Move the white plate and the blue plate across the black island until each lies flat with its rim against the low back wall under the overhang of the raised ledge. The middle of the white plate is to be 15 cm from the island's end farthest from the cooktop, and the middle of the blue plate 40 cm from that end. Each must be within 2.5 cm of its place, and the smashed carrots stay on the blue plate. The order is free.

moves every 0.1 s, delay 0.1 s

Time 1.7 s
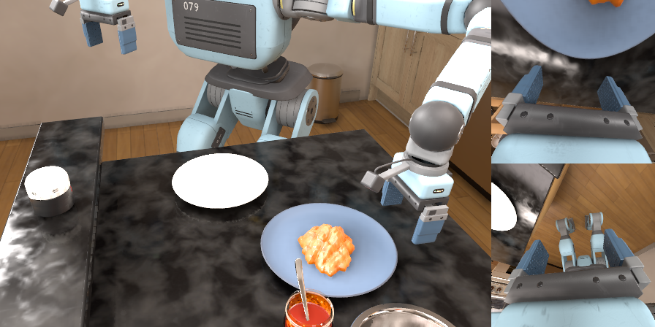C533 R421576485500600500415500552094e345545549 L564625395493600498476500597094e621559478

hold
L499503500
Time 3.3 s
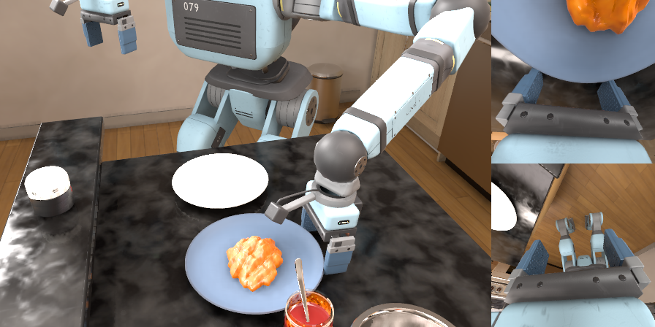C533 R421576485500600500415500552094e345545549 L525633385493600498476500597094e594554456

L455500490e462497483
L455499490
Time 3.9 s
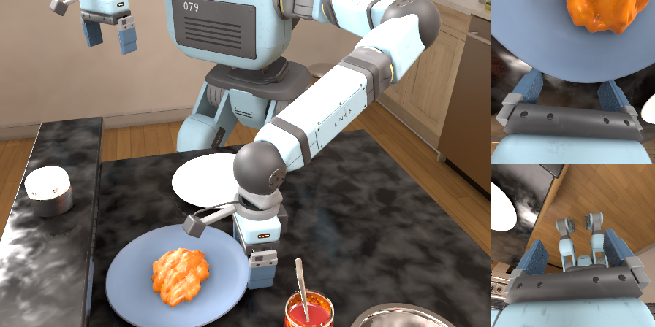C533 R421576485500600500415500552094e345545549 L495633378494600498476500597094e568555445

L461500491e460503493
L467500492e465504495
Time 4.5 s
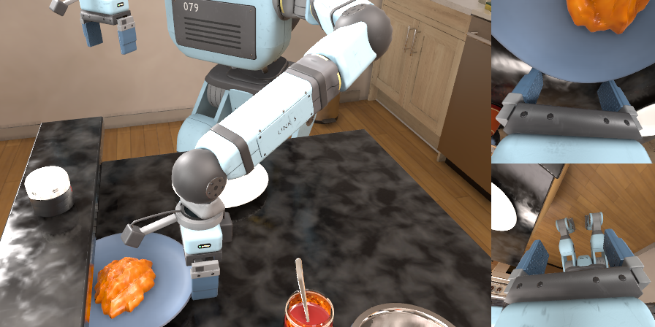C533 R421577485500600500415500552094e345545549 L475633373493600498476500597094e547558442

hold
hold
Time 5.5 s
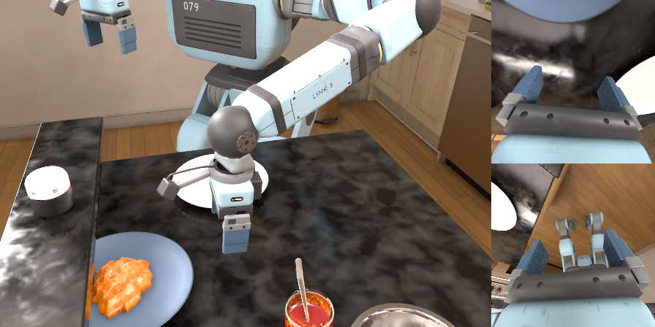C533 R421576485500600500415500552094e345545549 L489622390493600498477501597094e567548446

L524488548e543494517
L524491550501501500500e541497518
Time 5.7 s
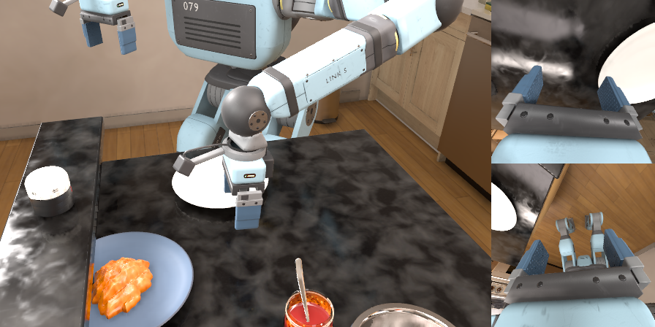C533 R421577485500600500415500552094e345545549 L494619400493600498479501598094e577546449

L524495550501501500500e539499519
L524501550501502500500
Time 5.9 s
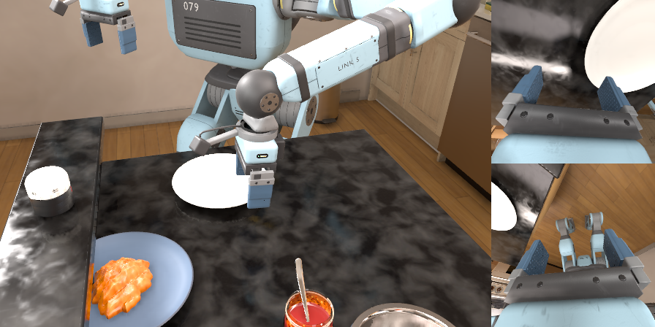C533 R421576485500600500415500552094e345545549 L499618411493600498479501598094e587545453

L523505549
L523510548e535519520
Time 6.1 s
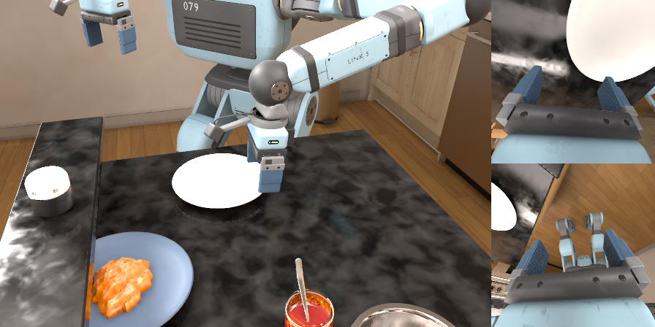C533 R421577485500600500415500552094e345545549 L504618422493600498481500598094e595546458

L522514545501501499500
L517515535
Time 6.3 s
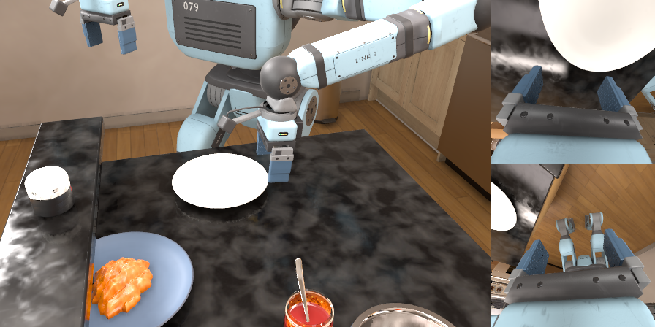C533 R421577485500600500415500552094e345545549 L509620433493600498481500598094e603550462

L511513524
L506507512
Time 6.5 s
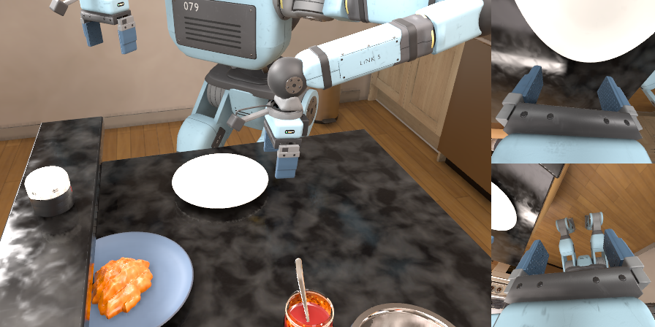C533 R421576485500600500415500552094e345545549 L512623440493600499482500598094e608553466

hold
L500501500
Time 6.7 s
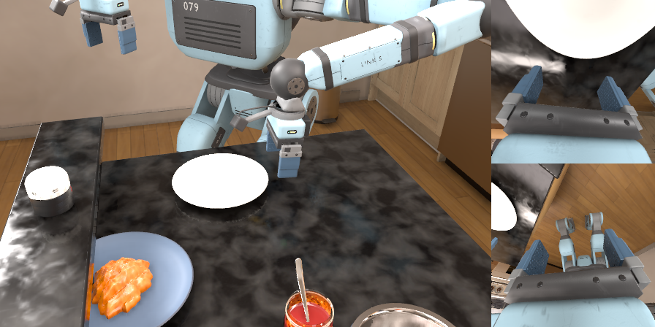C533 R421577485500600500415500552094e345545549 L513624441493600499481500598094e610554467

hold
hold
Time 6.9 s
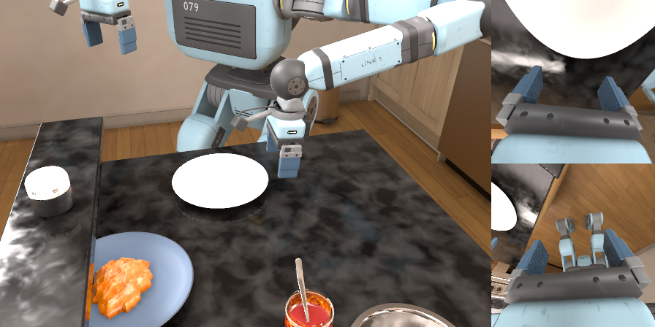C533 R421577485500600500415500552094e345545549 L513625441493600499482500598094e610554467

hold
L499510499
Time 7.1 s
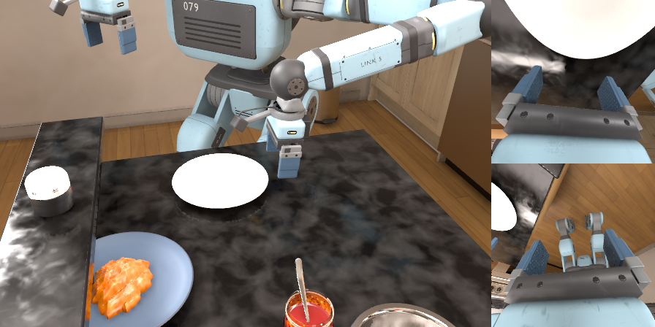C533 R421577485500600500415500552094e345545549 L513625441493600499482500598094e610554467

L497520498500501500500
L492520497
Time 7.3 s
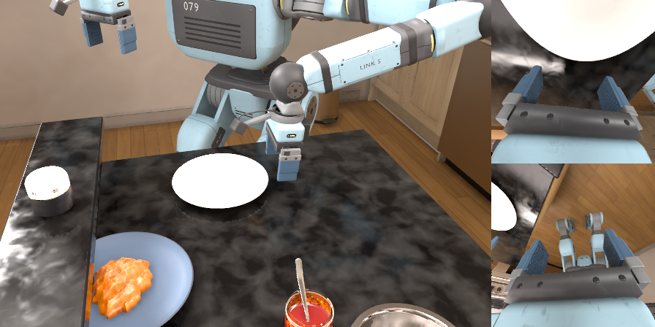C533 R421576485500600500415500552094e345545549 L512628441493600499482500598094e609554466

L486514496
L481506496
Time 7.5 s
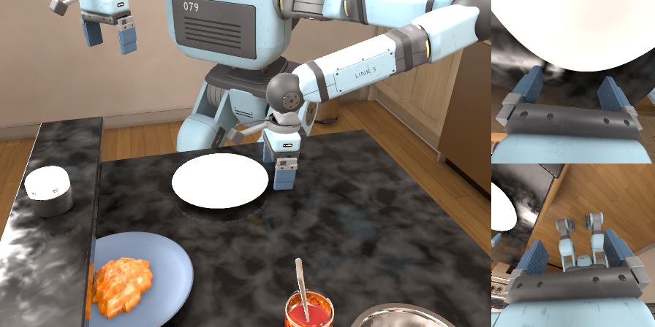C533 R421577485500600500415500552094e345545549 L510632440493600499482500598094e607555464

L478502496
L472500495e473492483
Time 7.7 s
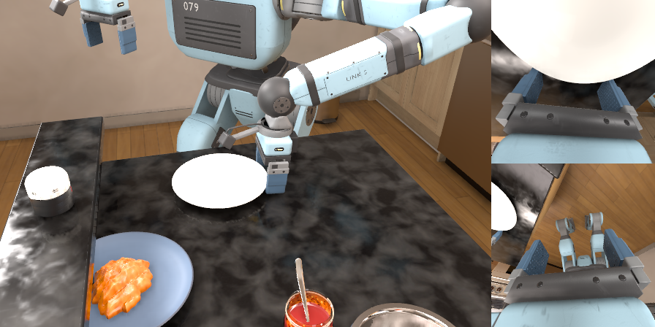C533 R421576485500600500415500552094e345545549 L506633439493600499482500598094e602555461

L466500494e467491481
L460500493e462492480
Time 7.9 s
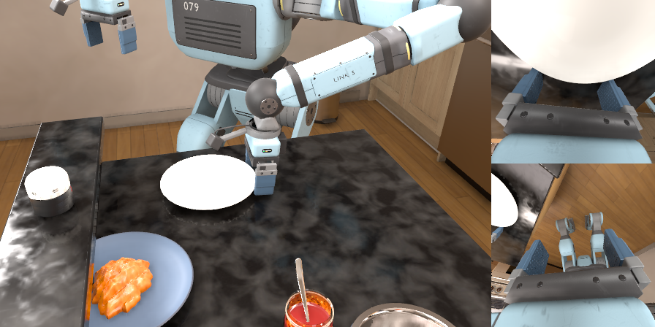C533 R421576485500600500415500552094e345545549 L499633438493600499482500598094e596553457

L457500493e457496480
L456500493e457496482
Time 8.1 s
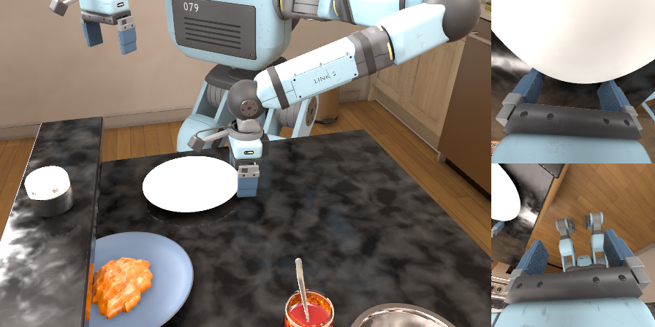C533 R421576485500600500415500552094e345546549 L490633437494600499482500598094e588551453

L456500493e458496485
L456499493
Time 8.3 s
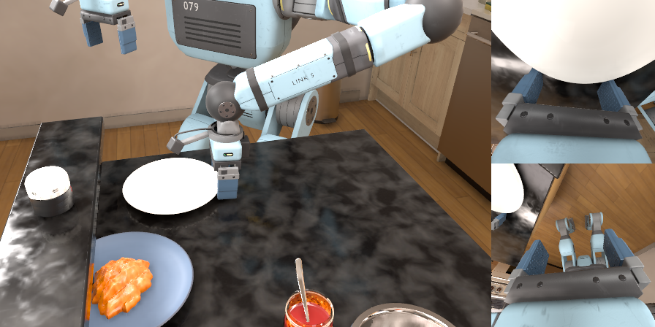C533 R421576485500600500415500552094e345545549 L480633435494600499482500598094e578551449

L456499493
L460500493
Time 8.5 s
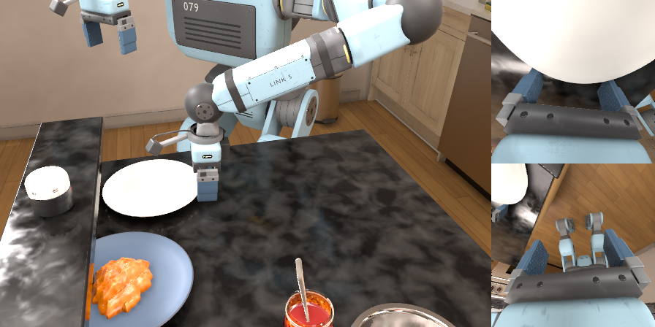C533 R421577485500600500415500552094e345545549 L471633433494600499482499598094e568550446

L465500494
L474500496
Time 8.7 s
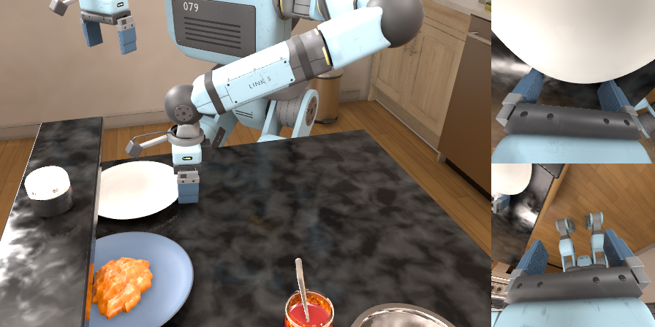C533 R421577485500600500415500552094e345545549 L462633432494600499482500598094e560551444

L482500497e482499498
L488500498e488497499
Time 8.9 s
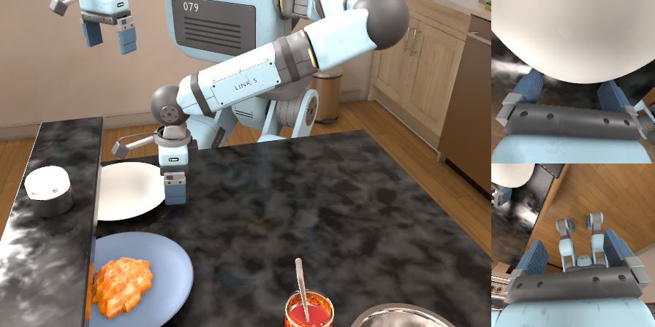C533 R421577485500600500415500552094e345545549 L457633431494600499482500598094e554551443

L491500498
L495500499
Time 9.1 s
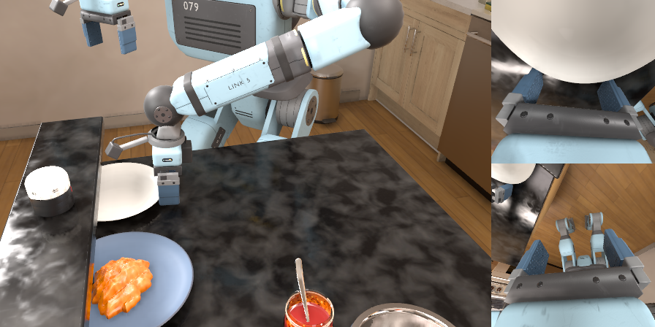C533 R421576485500600500415500552094e345545549 L454633431494600499482500598094e550551442

hold
hold
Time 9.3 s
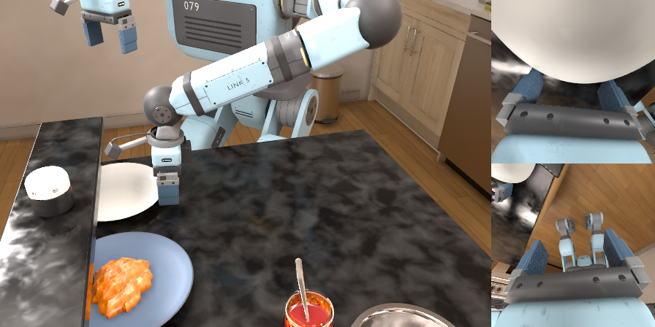C533 R421576485500600500415500552094e345545549 L454633431494600499482500598094e550551442

hold
L506496501
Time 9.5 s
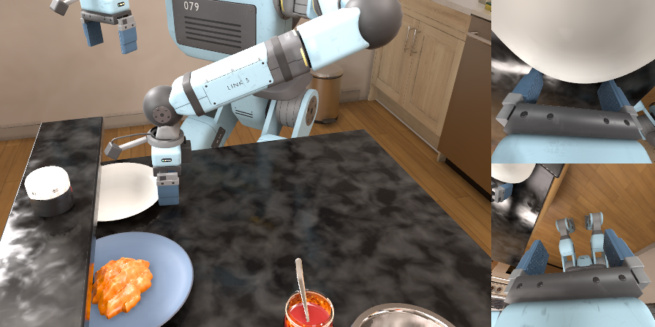C533 R421576485500600500415500552094e345545549 L454633431494600499482500598094e550551442

L517490503
L529482504
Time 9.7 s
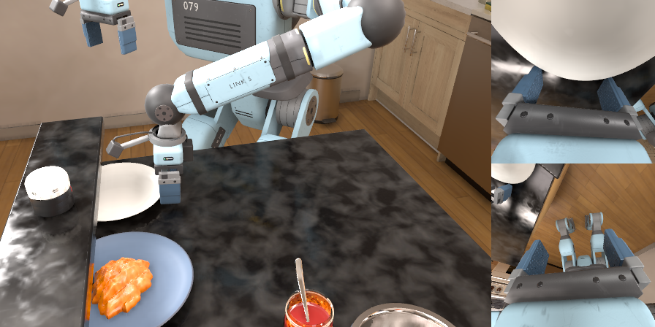C533 R420577485500600500415500552094e345545549 L456632431494600499483500598094e551550443

L534475505
L533470506e538486510
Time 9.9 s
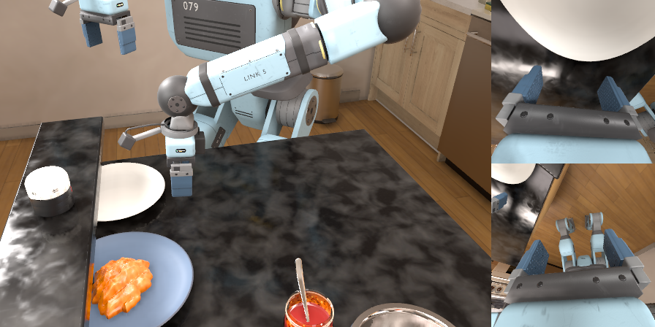C533 R421577485500600500415500552094e345545549 L463627432493600499482500598094e558549444

L530467506e537484512
L529466505e534488512
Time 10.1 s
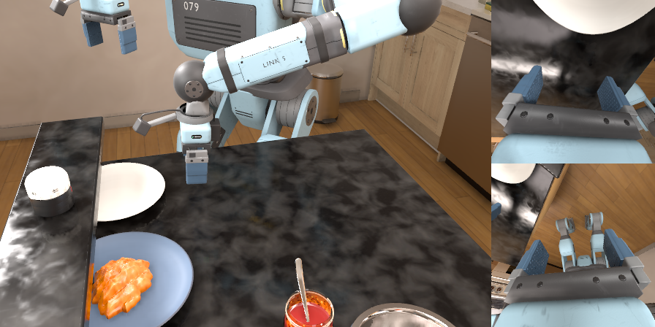C533 R421577485500600500415500552094e345545549 L470620433493600499482500598094e566546446

L528469504e532491512
L522476503
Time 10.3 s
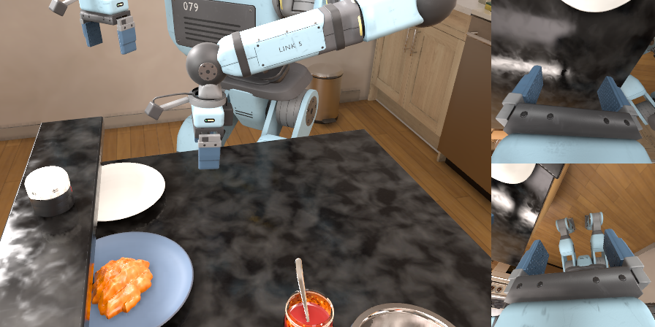C533 R421576485500600500415500552094e345545549 L476613434493600499482500598094e574543449

L514484502
L506491501
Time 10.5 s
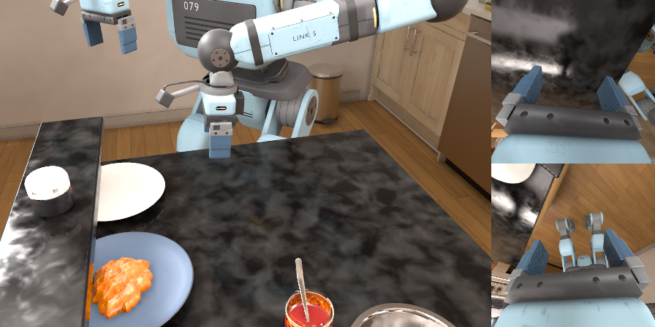C533 R421576485500600500415500552094e345545549 L481608435493600499482500598094e580542451

hold
hold
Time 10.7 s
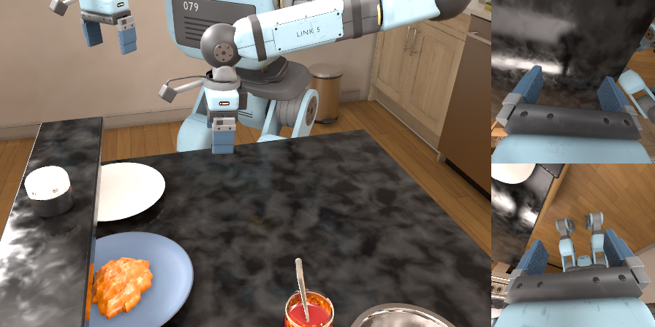C533 R421577485500600500415500552094e345545549 L482606435493600499482500598094e582541452

hold
hold
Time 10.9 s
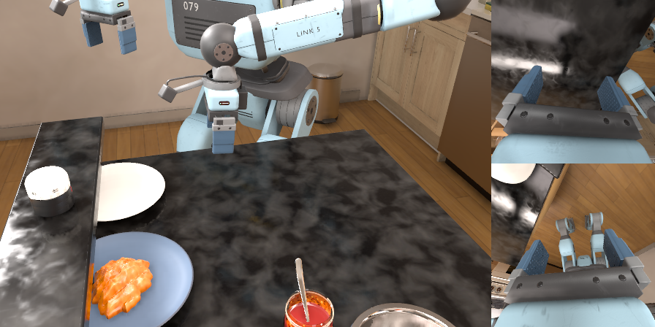C533 R421577485500600500415500552094e345545549 L482606435493600499482500598094e582541452

L500500500
hold
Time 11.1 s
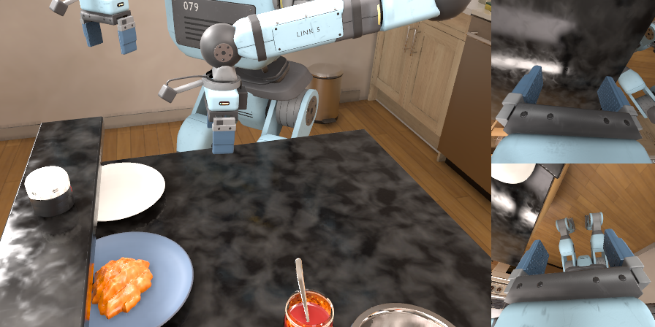C533 R421577485500600500415500552094e345545549 L482607435493600499482500598094e582541452

hold
hold
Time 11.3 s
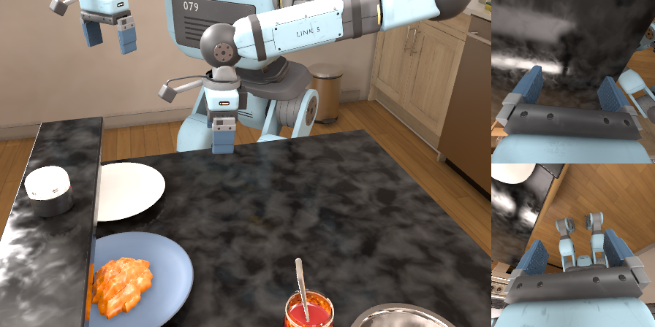C533 R421577485500600500415500552094e345545549 L482607435493600499482500598094e582541452

hold
hold
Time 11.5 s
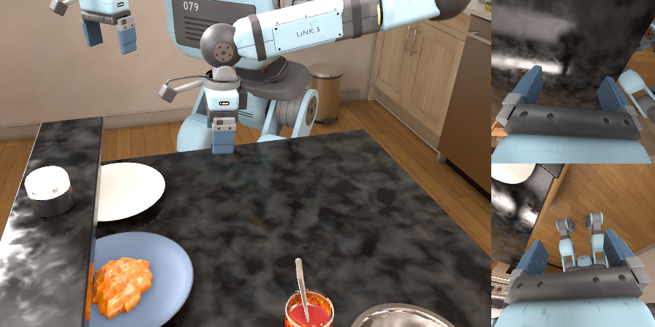C533 R421577485500600500415500552094e345545549 L482607435493600499482500598094e582541452

hold
hold
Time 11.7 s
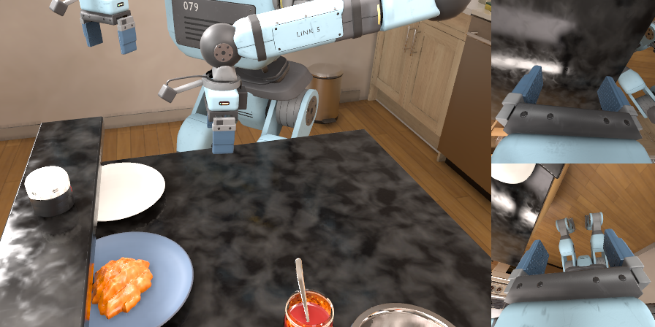C533 R421577485500600500415500552094e345545549 L482607435493600499482500598094e582541452

hold
hold
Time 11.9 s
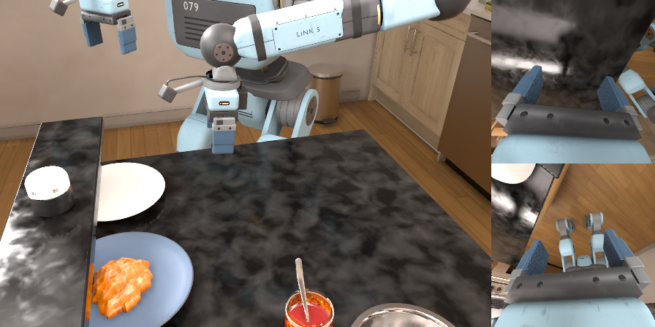C533 R421577485500600500415500552094e345545549 L482607435493600499482500598094e582541452

hold
hold
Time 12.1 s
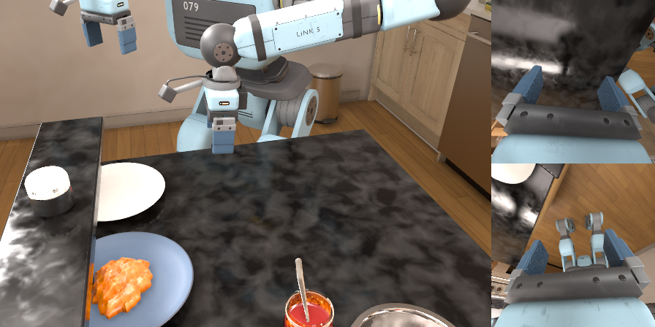C533 R421577485500600500415500552094e345545549 L482607435493600499482500598094e582541452

done
